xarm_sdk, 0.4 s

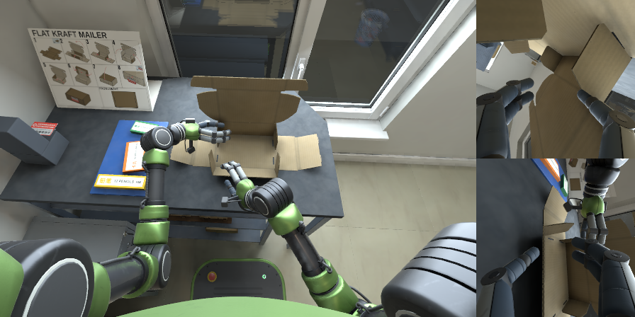R 417 34 903, 75 52 -41, 47 2 88, 50, tips 0 -34 145, 12 33 147, -12 33 147. L 586 53 922, 20 -95 -24, 85 29 -44, 67, tips 0 43 146, 12 -41 146, -12 -41 146. Base. Head 0 60. Camera 95 0 1570, 50 0 -87, 0 -100 0
right.set_servo_cartesian([417.3, 34.4, 903.3, 114.9, -13.3, 119.0])
right.set_gripper_position(335)
right.move_thumb(0.0, -34.1, 145.2)
right.move_index(11.5, 32.6, 146.7)
right.move_middle(-11.5, 32.6, 146.6)
left.set_servo_cartesian([586.2, 53.0, 922.5, -118.9, 59.9, 166.2])
left.set_gripper_position(454)
left.move_thumb(0.0, 43.0, 145.5)
left.move_index(11.5, -41.5, 146.4)
left.move_middle(-11.5, -41.5, 146.4)
base.move(0.0, 0.0, 0.0)
head.move(0.0, 60.0)

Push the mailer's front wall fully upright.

right.set_servo_cartesian([421.3, 34.4, 902.2, 114.9, -13.3, 119.0])
right.set_gripper_position(337)
right.move_thumb(0.0, -34.4, 145.3)
right.move_index(11.5, 33.0, 146.8)
right.move_middle(-11.5, 32.9, 146.7)
left.set_servo_cartesian([585.4, 52.8, 911.9, -116.7, 57.9, 167.9])
left.set_gripper_position(539)
left.move_thumb(0.0, 54.8, 144.8)
left.move_index(11.5, -41.8, 146.5)
left.move_middle(-11.5, -41.8, 146.5)
base.move(-0.1, 0.1, 0.0)
head.move(-0.1, 60.0)
